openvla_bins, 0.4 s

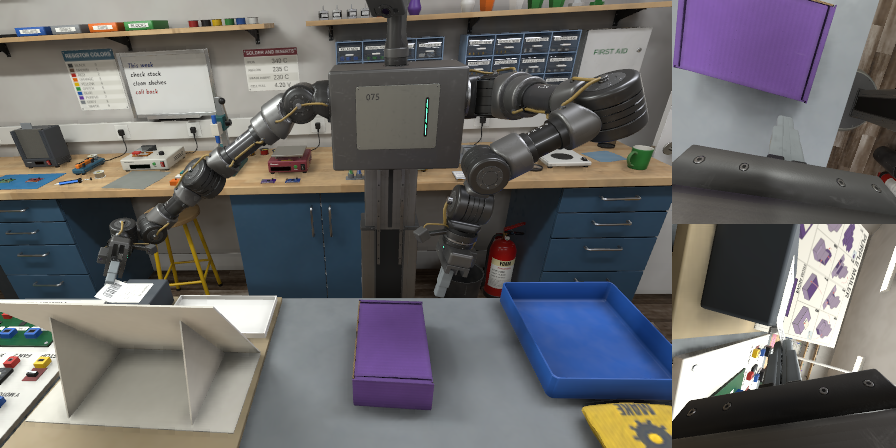R -588 149 990, 25 58 -78, 42 -79 -45, 0. L 232 148 848, -18 90 40, 7 -39 92, 0. Base. Camera 673, -5 -88 -47

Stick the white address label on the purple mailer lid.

126 102 117 128 128 128 0 128 128 128 128 128 128 0 128 128 128
